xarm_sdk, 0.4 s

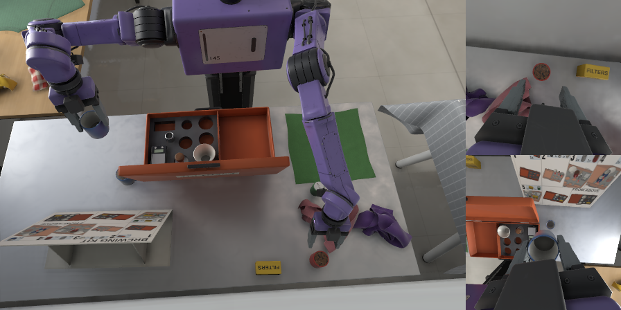R 385 -388 403, 24 5 -97, 20 -98 0, 55. L 700 228 129, 40 -5 -91, -11 -99 1, 70. Base. Camera 817 -49 1111, -40 2 -92, 8 100 -1
right.set_servo_cartesian([385.0, -388.1, 402.8, 180.0, -14.2, 11.3])
right.set_gripper_position(499)
left.set_servo_cartesian([700.4, 228.0, 128.6, 179.2, -24.1, -5.7])
left.set_gripper_position(637)
base.move(0.0, 0.0, 0.0)

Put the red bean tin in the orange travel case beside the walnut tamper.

right.set_servo_cartesian([385.0, -388.0, 403.1, 179.9, -14.2, 11.3])
right.set_gripper_position(454)
left.set_servo_cartesian([709.7, 228.6, 110.3, 179.2, -24.1, -5.7])
left.set_gripper_position(610)
base.move(0.1, 0.0, 0.0)
